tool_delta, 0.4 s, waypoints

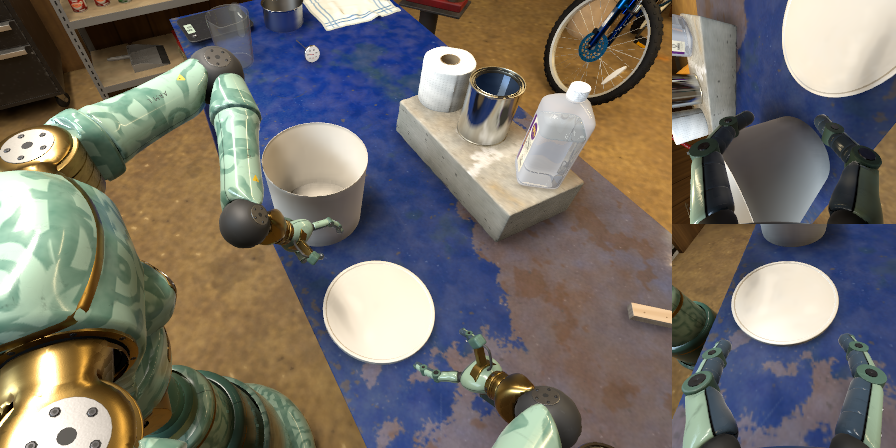R 150 608 231, -47 57 67, 82 0 57, 79, tips 0 -45 97, 0 45 97. L -19 569 397, 63 71 31, -57 69 -44, 44, tips 0 28 96, 0 -27 97. Camera 714, -1 79 61, 100 1 0

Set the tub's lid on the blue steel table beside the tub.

done
